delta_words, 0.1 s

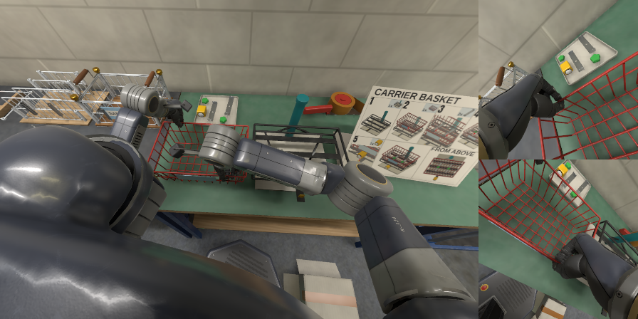R -50 510 251, -2 96 -29, 5 29 96, 0, tips 14 42 123, 18 50 125, 4 50 123, -13 49 122, -28 51 110. L -226 511 476, 0 100 0, -6 0 -100, 0, tips 15 -44 124, 19 -51 125, 6 -44 70, -10 -40 62, -21 -39 55. Base. Head 28 58. Camera 614, 0 85 53, 100 0 0

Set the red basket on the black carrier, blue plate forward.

R up 36 away 1 tipaway 0 open 1t505528486i501484492m500497498r501495497l501497499 L left 1 up 36 tipaway 0t504471485i504528484m500500497r500500498l500500499 B500500500
